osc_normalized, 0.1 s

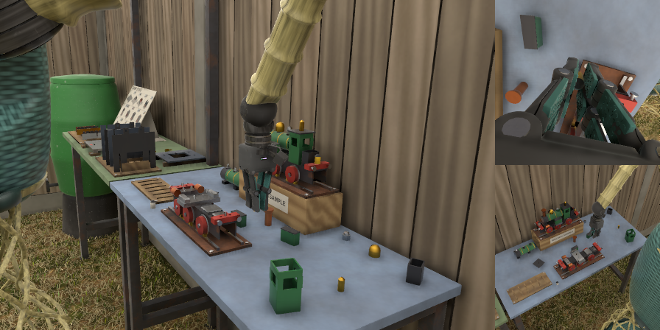R 600 -232 118, 1 0 -100, -96 29 -1, 10. Base. Camera -166 -903 484, 71 65 -26, 68 -73 2

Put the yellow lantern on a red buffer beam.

[-0.089, 0.072, 0.026, 0.000, 0.000, 0.000, 0.99, 0.000, 0.000, 0.000]
